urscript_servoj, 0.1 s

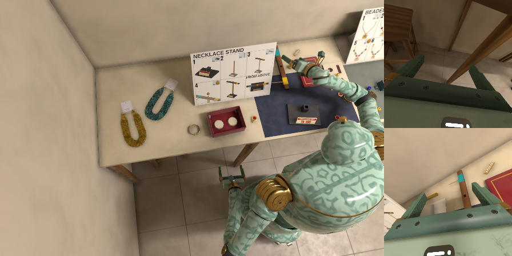R joints 69 44 -47 116 50 -93 -72, 662 -234 971, 88 -1 -47, -23 -89 -40, 110. L joints -35 46 -16 123 108 18 91, 317 251 649, 81 -31 -50, -33 -94 6, 110. Torso joints 204. Base. Camera 157 563 2109, 30 -14 -94, -41 -91 0
servoj([1.2092, 0.7734, -0.8278, 2.0220, 0.8741, -1.6161, -1.2486]) # right
rq_move(0) # right
servoj([-0.6140, 0.8102, -0.2849, 2.1442, 1.8877, 0.3211, 1.5838]) # left
rq_move(0) # left
set_torso([0.204])
set_base([0.000, 0.000, 0.0000])

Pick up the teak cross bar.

servoj([1.2536, 0.7332, -0.8850, 1.9990, 1.0105, -1.8310, -1.2489]) # right
servoj([-0.6142, 0.8102, -0.2846, 2.1440, 1.8873, 0.3202, 1.5848]) # left
